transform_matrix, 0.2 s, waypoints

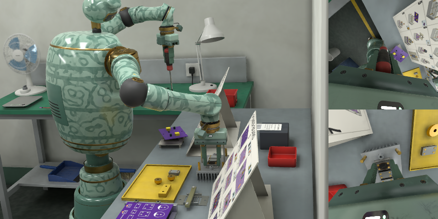R 210 -553 54, -1 0 -100, -74 68 1, 37. L 399 -1 320, -1 1 -100, 5 -100 -1, 29. Base. Camera -745 -1899 754, 48 83 -29, 85 -52 -8
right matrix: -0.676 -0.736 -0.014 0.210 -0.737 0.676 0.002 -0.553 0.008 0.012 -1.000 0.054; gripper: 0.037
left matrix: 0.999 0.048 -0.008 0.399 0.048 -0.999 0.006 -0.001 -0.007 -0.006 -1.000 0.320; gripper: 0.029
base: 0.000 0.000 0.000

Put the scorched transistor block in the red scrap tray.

right matrix: -0.676 -0.736 -0.015 0.209 -0.737 0.676 0.002 -0.552 0.008 0.012 -1.000 0.056; gripper: 0.027
left gripper: 0.019
